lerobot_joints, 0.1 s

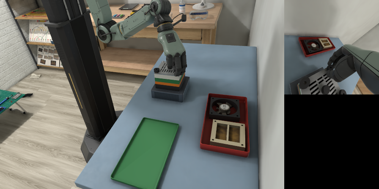R joints 3 4 115 -24 -90 38, 563 -96 153, 1 1 -100, 68 -73 0, 16, tips 19 38 148, 31 73 150, 8 73 149, -13 52 67. Torso joints 757. Camera 876 -818 623, -46 66 -60, 86 50 -12
{"j1.pos": 3.1, "j2.pos": 4.3, "j3.pos": 115.0, "j4.pos": -24.3, "j5.pos": -90.3, "j6.pos": 37.5, "grip.pos": 14, "thumb_x.pos": 19.2, "thumb_y.pos": 37.7, "thumb_z.pos": 147.9, "index_x.pos": 30.6, "index_y.pos": 73.5, "index_z.pos": 149.7, "middle_x.pos": 7.7, "middle_y.pos": 73.2, "middle_z.pos": 149.0, "ring_x.pos": -13.5, "ring_y.pos": 51.5, "ring_z.pos": 67.3, "t1.pos": 756.8}

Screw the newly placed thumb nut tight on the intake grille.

{"j1.pos": -1.1, "j2.pos": 8.6, "j3.pos": 109.6, "j4.pos": -33.9, "j5.pos": -99.8, "j6.pos": 55.6, "grip.pos": 1, "thumb_x.pos": 22.2, "thumb_y.pos": 50.7, "thumb_z.pos": 144.9, "index_x.pos": 29.6, "index_y.pos": 65.5, "index_z.pos": 147.7, "middle_x.pos": 7.7, "middle_y.pos": 67.2, "middle_z.pos": 147.0, "ring_x.pos": -13.5, "ring_y.pos": 51.8, "ring_z.pos": 67.1, "t1.pos": 756.8}
